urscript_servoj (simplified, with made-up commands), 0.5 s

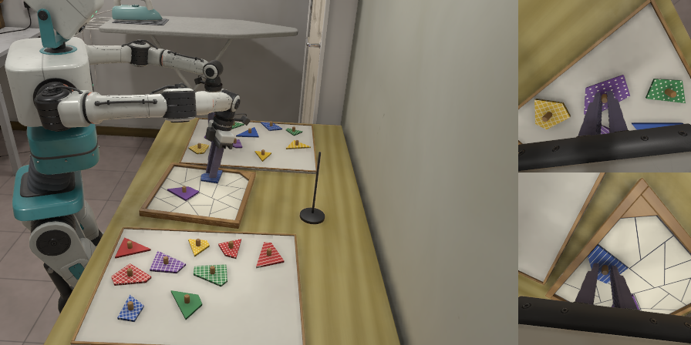R joints 95 22 -112 74 -70 81 45, 485 -135 35, -23 -1 -97, 4 -100 0, 24. L joints 82 24 -89 62 85 -85 -14, 585 178 30, 0 0 -100, 80 60 0, 12. Torso joints 381. Base. Camera 120 -1442 832, 33 80 -51, 93 -36 4
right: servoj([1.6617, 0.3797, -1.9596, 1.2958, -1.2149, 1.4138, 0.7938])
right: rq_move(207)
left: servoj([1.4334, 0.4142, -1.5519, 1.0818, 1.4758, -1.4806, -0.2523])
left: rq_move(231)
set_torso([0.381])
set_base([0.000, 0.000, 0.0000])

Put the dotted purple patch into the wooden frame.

right: servoj([1.7086, 0.4087, -1.9414, 1.3197, -1.1960, 1.4593, 0.7916])
left: servoj([1.4742, 0.4228, -1.5291, 1.1193, 1.4895, -1.5361, -0.2179])
left: rq_move(255)
